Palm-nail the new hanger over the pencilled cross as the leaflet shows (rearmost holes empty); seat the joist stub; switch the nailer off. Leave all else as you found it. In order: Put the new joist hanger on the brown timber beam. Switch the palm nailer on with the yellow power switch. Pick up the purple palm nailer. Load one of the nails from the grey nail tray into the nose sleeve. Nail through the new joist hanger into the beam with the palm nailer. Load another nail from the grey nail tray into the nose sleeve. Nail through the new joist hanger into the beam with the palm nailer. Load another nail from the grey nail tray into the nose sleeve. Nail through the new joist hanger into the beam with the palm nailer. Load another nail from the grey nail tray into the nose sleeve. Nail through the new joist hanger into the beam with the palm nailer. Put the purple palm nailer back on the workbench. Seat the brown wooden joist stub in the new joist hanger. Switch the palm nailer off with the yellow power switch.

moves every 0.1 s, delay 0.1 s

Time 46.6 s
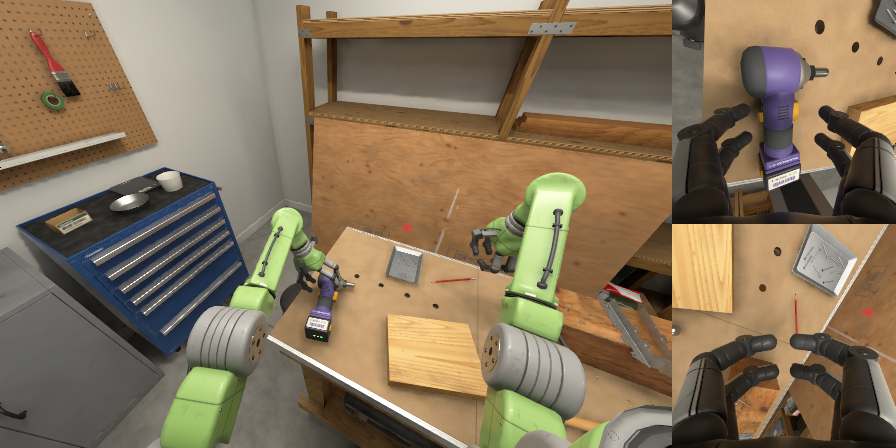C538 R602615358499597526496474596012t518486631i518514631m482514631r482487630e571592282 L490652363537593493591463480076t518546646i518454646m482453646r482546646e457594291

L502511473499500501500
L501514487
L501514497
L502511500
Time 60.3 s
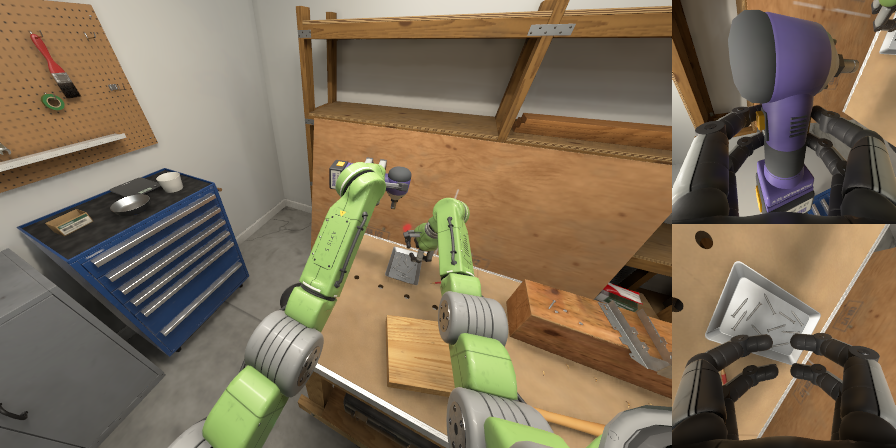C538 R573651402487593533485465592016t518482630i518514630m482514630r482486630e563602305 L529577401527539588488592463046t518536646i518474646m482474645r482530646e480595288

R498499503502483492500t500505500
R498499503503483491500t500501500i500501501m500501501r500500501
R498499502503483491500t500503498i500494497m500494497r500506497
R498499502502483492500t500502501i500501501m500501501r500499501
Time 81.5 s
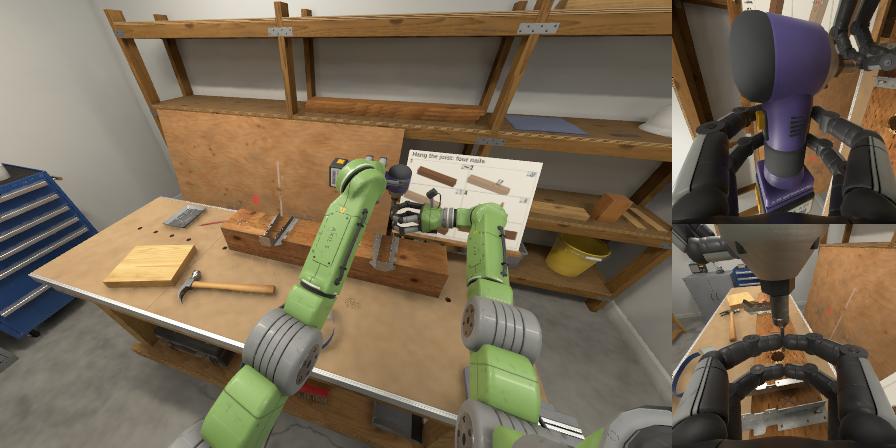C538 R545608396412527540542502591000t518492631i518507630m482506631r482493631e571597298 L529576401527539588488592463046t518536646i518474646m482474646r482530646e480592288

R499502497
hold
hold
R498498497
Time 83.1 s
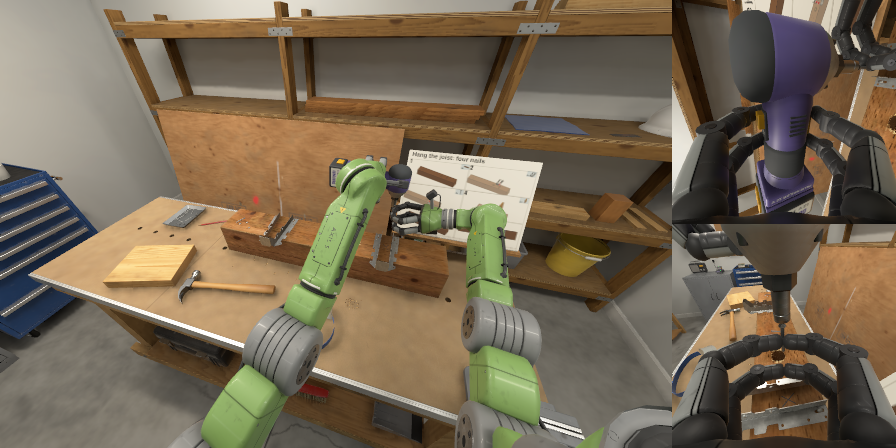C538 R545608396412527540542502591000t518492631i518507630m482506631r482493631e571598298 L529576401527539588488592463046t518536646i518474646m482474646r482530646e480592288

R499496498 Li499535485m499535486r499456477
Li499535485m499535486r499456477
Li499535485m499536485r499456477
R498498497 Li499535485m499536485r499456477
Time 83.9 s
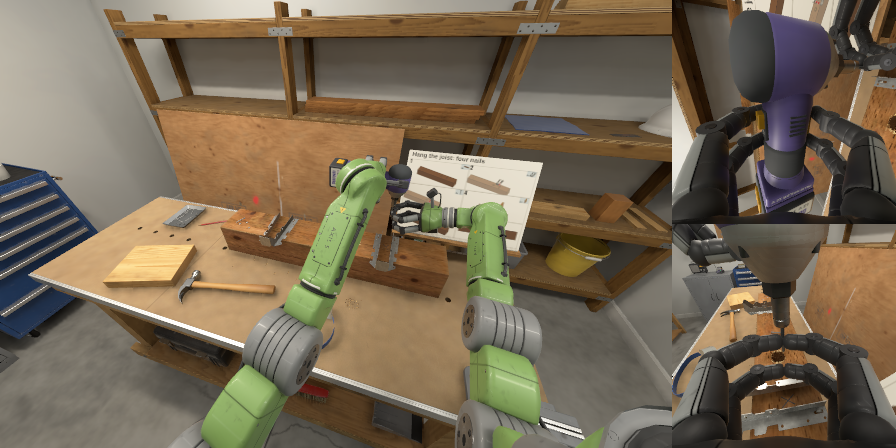C538 R545607396412527540542502591000t518492631i518507630m482506631r482493631e571597298 L529576401527539588488592463046t518536646i518474646m482474646r482530646e480592288

Li499535484m499535485r499456477
R499498497 Li499535484m499535485r499456477
Li499535484m499535485r499456477
R499497497 Li499535484m499535485r499456477
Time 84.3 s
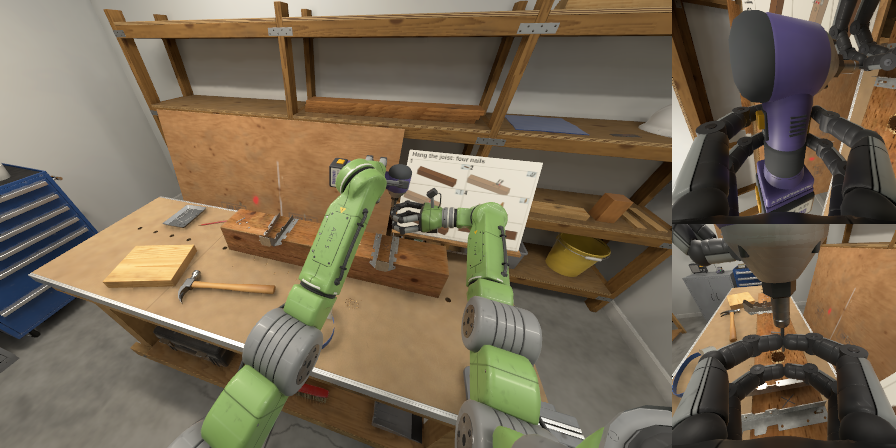C538 R545607396412527540542502591000t518492631i518507630m482506631r482493631e571597298 L529576401527539588488592463046t518536646i518474646m482474646r482530646e480592288

R499496497 Li499535484m499535485r499456477
R499496497 Li499535484m499535485r499456477
R499496497 Li499535484m499535485r499456477
R498496497 Li499535484m499535485r499456477
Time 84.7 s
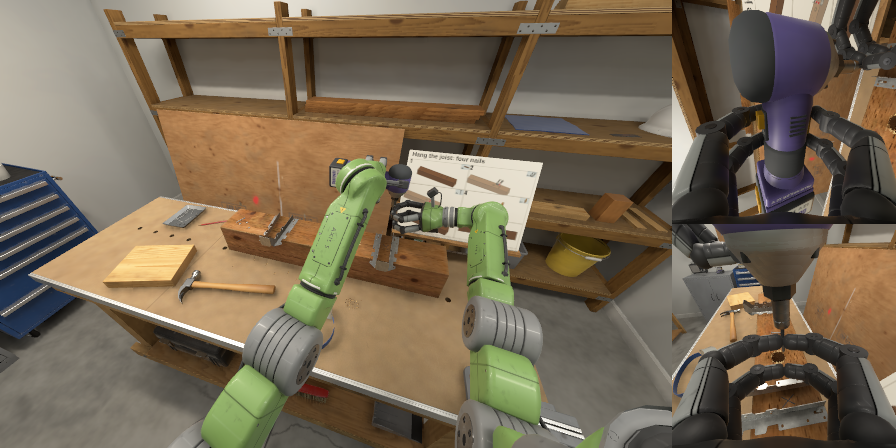C538 R545606396412527540542502591000t518492631i518507630m482506631r482493631e571597298 L529576401527539588488592463046t518536646i518474646m482474646r482530646e480592288

R498496497 Li499535484m499535485r499456477
R498496497 Li499535484m499535485r499456477
R499496497 Li499535484m499535485r499456477
Li499535484m499536485r499456477
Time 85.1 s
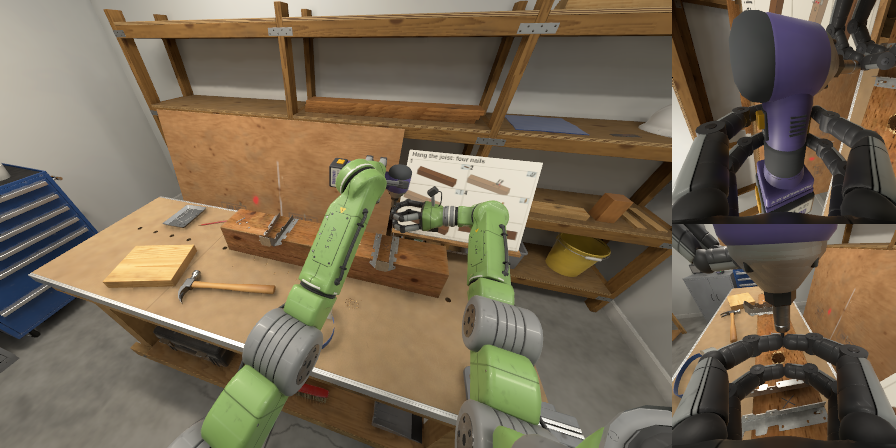C538 R545605396412527540542502591000t518492630i518507630m482506631r482493631e571597298 L529576401526539588488592463046t518536646i518474646m482474646r482530646e480592288

Li499535484m499536485r499456477
Li499535484m499536485r499456477
Li499535485m499536485r499456477
Li499535485m499536485r499456477
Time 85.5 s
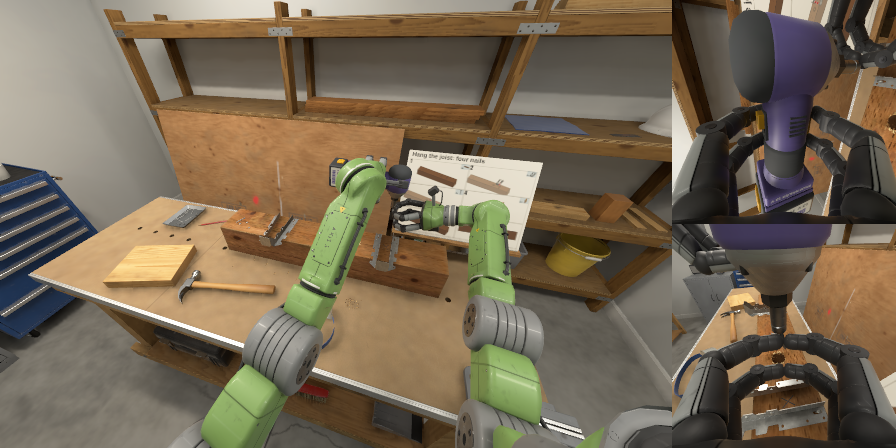C538 R545605396412527540542502591000t518492630i518508631m482506631r482493631e571596298 L529576401527540588488592462046t518535646i518474646m482473646r482530645e480592288

R498498497 Li499535485m499536485r499456477
Li499535484m499536484r499456477
Li499535484m499536484r499456477
R499500497 Li499535484m499536484r499456477
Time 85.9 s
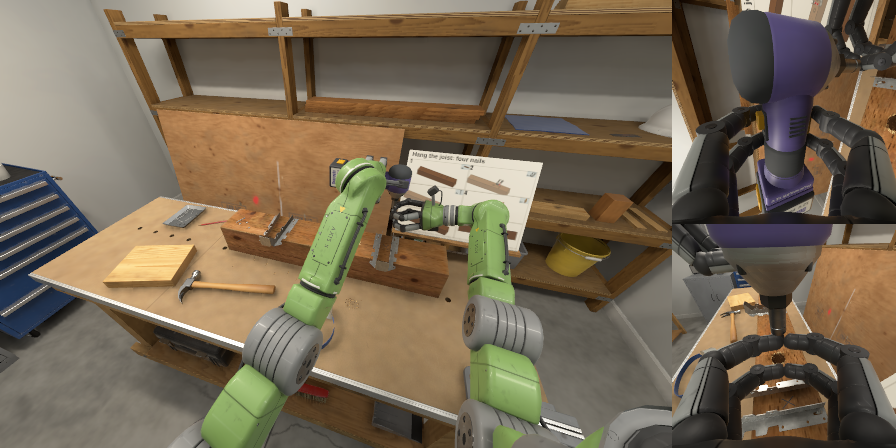C538 R545605396412527540542502591000t518492630i518508631m482506631r482493631e571596298 L529576401527540588488592462045t518535646i518474646m482474646r482530645e480592288

Li499535484m499536484r499456477
R498500497 Li499535485m499536485r499456478
Ri500498499 Li499535485m499536485r499456478
Li499535485m499536485r499456478
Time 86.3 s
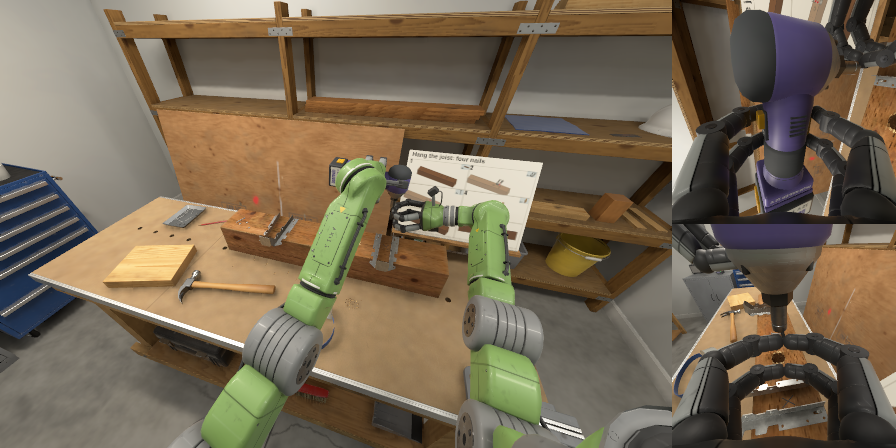C538 R545605396412527540542502591000t518492630i518507630m482506631r482493631e571597298 L529576401526540588487592463046t518536646i518474646m482474646r482530645e480592288

R498498497 Li499535485m499536485r499456477
Li499535485m499536485r499456477
Li499535485m499535485r499456478
Li499535485m499535485r499456477
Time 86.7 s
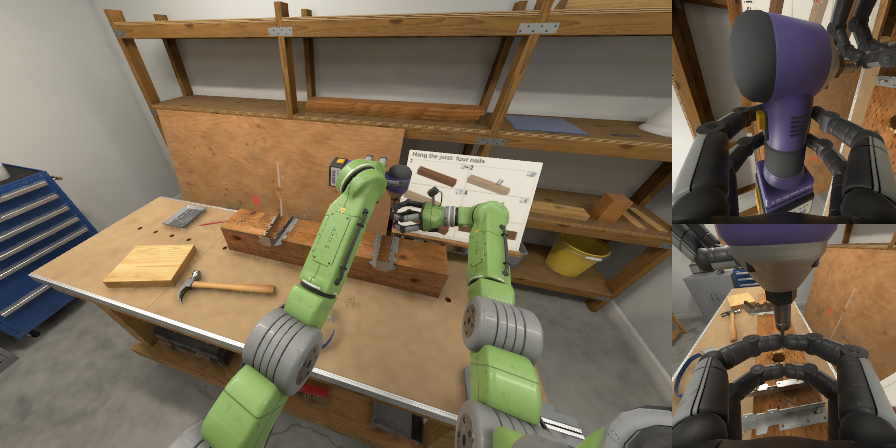C538 R545606396412527540542502591000t518492630i518507630m482506631r482493631e571597298 L529576401526539588488592463046t518536646i518474646m482474646r482530645e480593288

Ri500499500m500498499r500502499 Li499535485m499535485r499456477
Rt500501499i500500501m500499500r500501500 Li499535484m499534485r499456477
Rt500501499i500501500m500501500r500499500 Li499535484m499534485r499456477
Rt500499499i500502500r500499500 Li499534485m499535486r499456478
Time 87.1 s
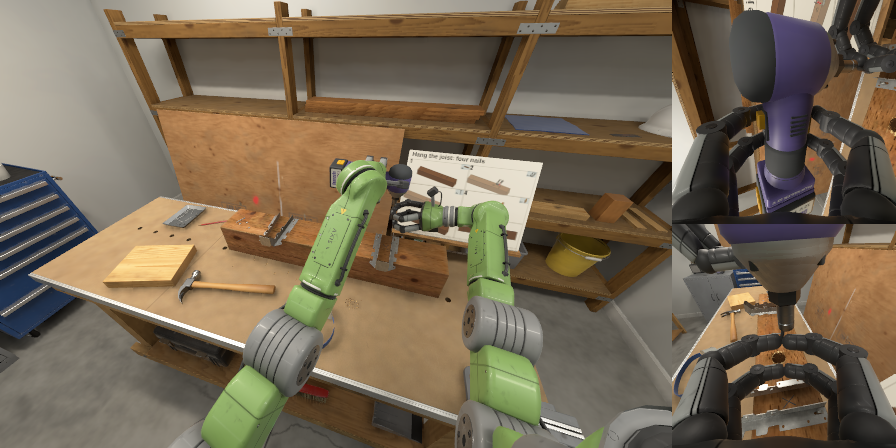C538 R545606396412527540542502591000t518491631i518506630m482506631r482493631e571597298 L529576401527538588489592463046t518536646i518474646m482474646r482531645e480593288

Ri500503500m500502500r500498500 Li499534485m499535486r499456478
Rt500498500i500504500m500503500r500497500 Li499534485m499535486r499456478
Rt500494501i500506500m500507500r500493500 Li499535485m499535485r499456478
Rt500493501i500506500m500507500 Li499535485m499535485r499456478
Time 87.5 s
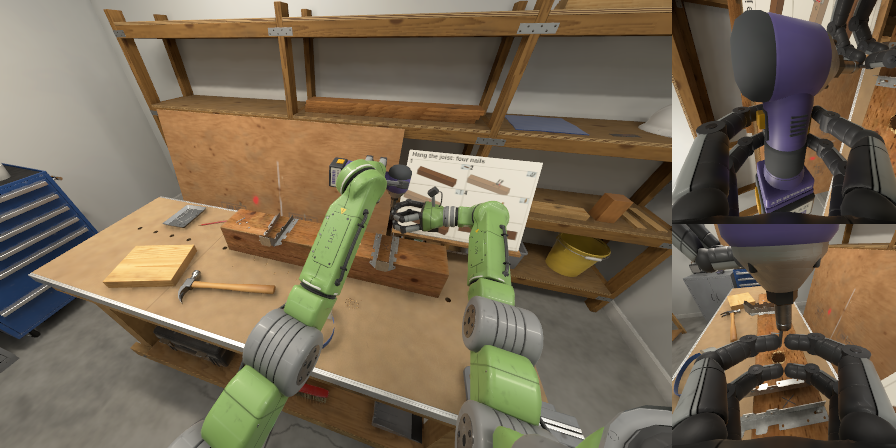C538 R545606396412527540542502591004t518489630i518509630m482508631r482491631e571597298 L529576401526539588488592463046t518536646i518474646m482474646r482530645e480593288

Rt500495500 Li498534485m498535485r499456478
Rt500500499m500502499 Li498534485m498535485r499456478
Li498535485m498535485r499456478
Rt500502500 Li498535485m498535485r499456478
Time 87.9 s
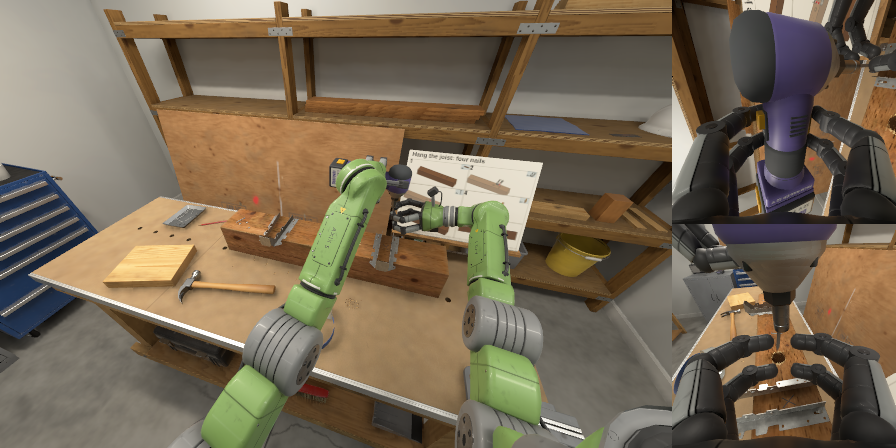C538 R545606396412527540542502591016t518483631i518515630m482515631r482485631e571597298 L529576401527539588488592463046t518536646i518474646m482474646r482530645e480593288

Li498535485m498535485r499456478
Li498535485m498535485r499456478
Li498535485m498535485r499456478
R499498497t500497500i500503500m500503500r500497499e501493502 Li498535485m498535485r499456478
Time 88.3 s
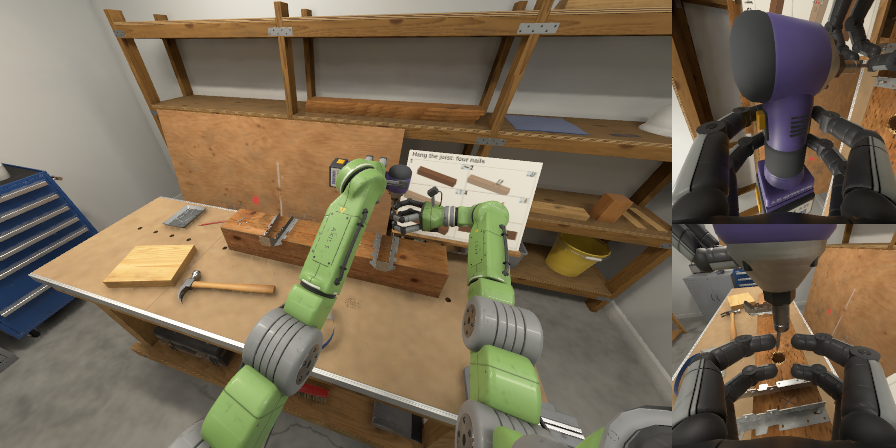C538 R545606396412527540542502591014t518485631i518515630m482515630r482485631e571597298 L529576401527539588488592463046t518536646i518474646m482474646r482530645e480592288

R501498496t500492500i500508500m500509500r500492499e502493501 Li498535485m498535485r499456478
R505498494t500487500i500513500m500514500r500487500e503497500 Li498534485m498535485r499456478
R508500492t500484503i500517504m500517504r500483504e505503501 Li498535485m498535485r499456478
R510498492t500485508i500518511m500518511r500482511 Li498535485m498535485r499456478
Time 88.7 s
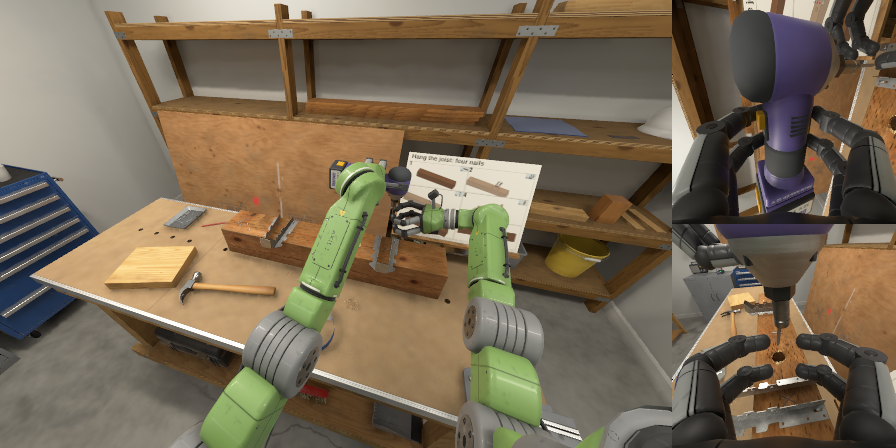C538 R546608395412527540542502591029t518477631i518522631m482522630r482478630e572597298 L529577401527539588488592463046t518536646i518474646m482474646r482530645e480594288

R512499491t500484515i500515514m500514514r500485514 Li498535485m498535485r499456478
R513498491t500485512i500511510m500510510r500489510 Li498535485m498535485r499456478
R514497490i500509505m500509505r500491505 L499499495i498535485m498535485r499456478
R515495489i500506502m500506502r500494502 L501504494501500500500i498535485m498535485r499456478
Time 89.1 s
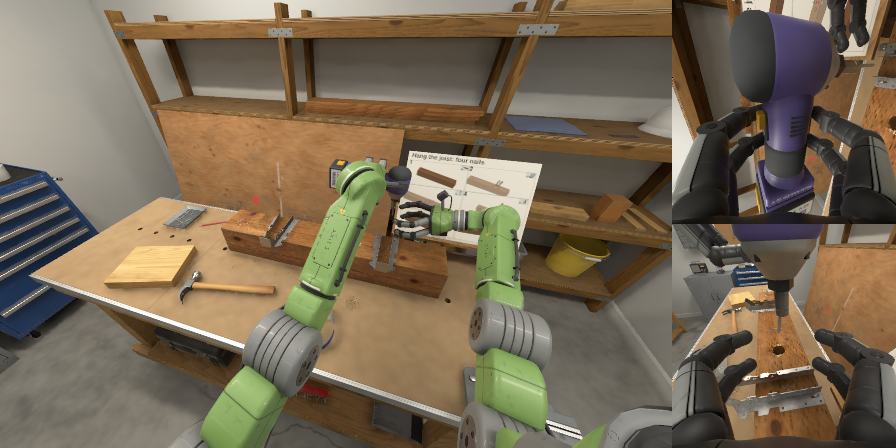C538 R551607393413527540542502591067t519458643i518542643m482541643r482458643e574597296 L529577401527539588488592463046t518536646i518474646m482474646r482530645e480593288

R516494488m500504501 L503509493502500500500i498535485m498535485r499456478
R515494489501499500500 L504511492i498535485m498535485r499456478
R514494490502500502500 L505512492502500499500i498535485m498535485r499456478
R511494490503500503500 L505512492502501499500i498535485m498535485r499456478
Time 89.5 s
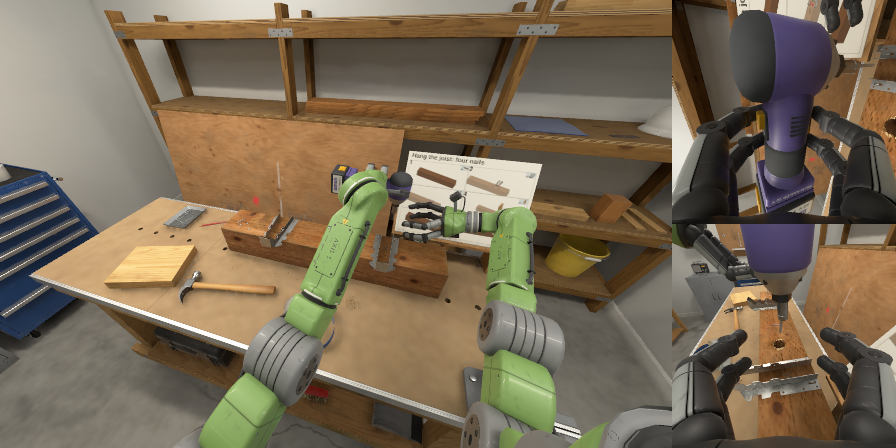C538 R559605389412527540542501591081t519451647i518549646m482549646r482451646e577596295 L530582400526538589488593464046t518536646i518475646m482474646r482530645e480597286

R509494490504500504500 L504513492i498535485m498535485r499456478
R507494490505500505500 L504512492502500500500i498534485m498535485r499456478
R505494491506500507500 L504513492502500500500i498535485m498535485r499456478
R505494491507500507500 L505513492502500499500i498535485m498535485r499456478
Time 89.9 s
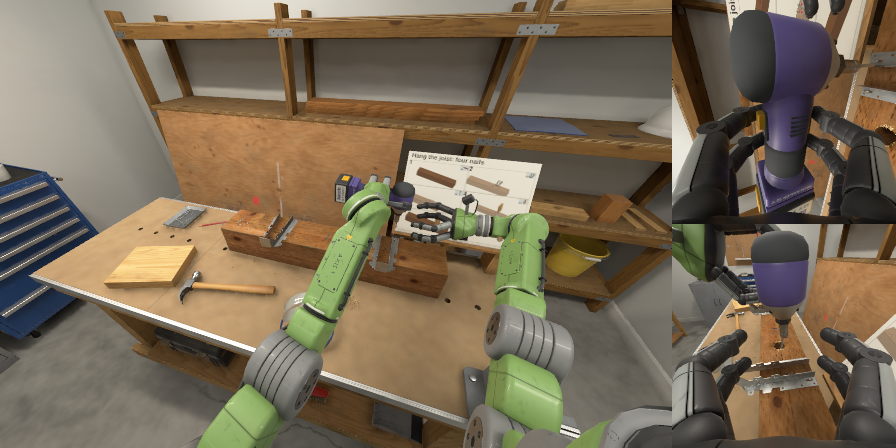C538 R563604386411521541542499591081t519451647i518549646m482549646r482451646e579597293 L533588398527536589488593466046t518536646i518475646m482474646r482530645e479602283

R505494491507500507500 L505511492502500499500i498534485m498535485r499456478
R504495491507500507500 L505512492502500500500i498535484m498535485r499456478
R504494491507499508500 L504512493502500500500i498534485m498535485r499456478
R503494492507499507500 L504513493502500500500i498535485m498535485r499456478
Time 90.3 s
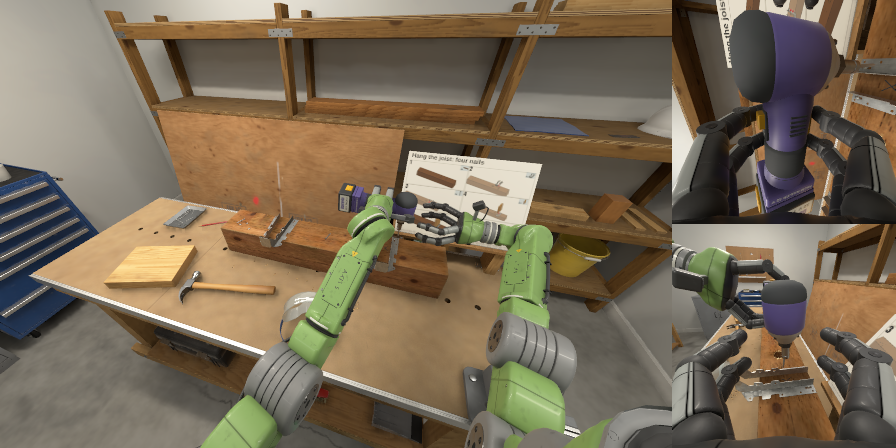C538 R566601384410508543543495590081t519451647i518549646m482549646r482451646e580600291 L535595396527533590489594469046t518536646i518475646m482474646r482530645e479607280

R498495496505500505500 L504512492502501500500i498535485m498535485r499456478
R493496499503500503500 L504511492502501499500i498535484m498535485r499456478
R491497500 L503508493i498535484m498535485r499456478
R491497500501500501500 L502506494501500500500i498535484m498535485r498456478
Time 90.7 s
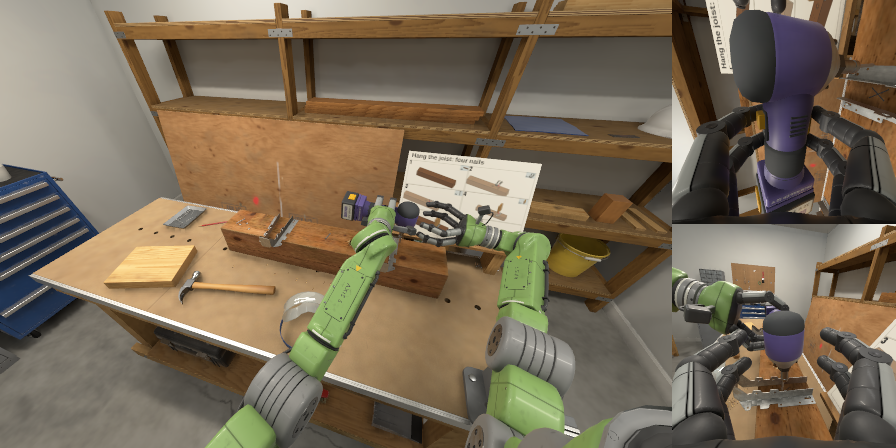C538 R566599383410496543543491590081t519451647i518549646m482549646r482451646e580602290 L538602394528531591489595472046t518536646i518475646m482474646r482530645e479612277

R493498499 L500500496i498534485m498535485r498456478
R495498499 Li498535484m498535485r498456478
Li498535484m498535485r498456478
Li498535484m498535485r498456478
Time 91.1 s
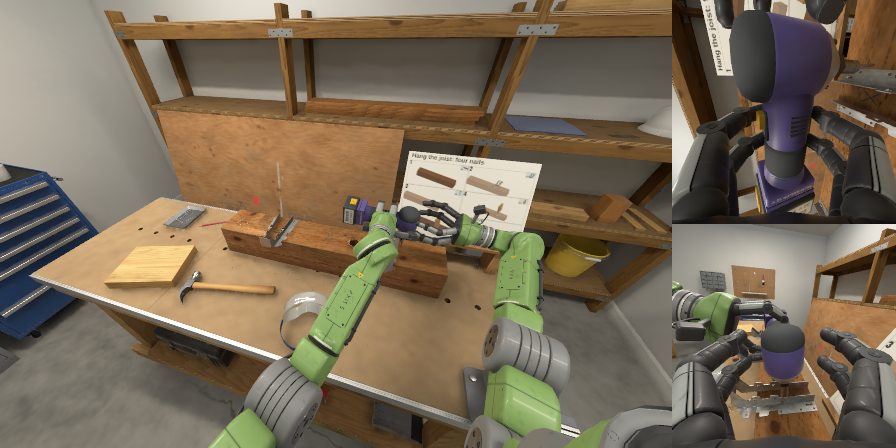C538 R564599383410494543543491590081t519451647i518549646m482549646r482451646e579603290 L539605393528530591489595472046t518536646i518475646m482474646r482530645e479613276

Li498534484m498535485r498456478
Li498534484m498535485r498456478
Li498535484m498535485r498456478
Li498534485m498535485r498456479
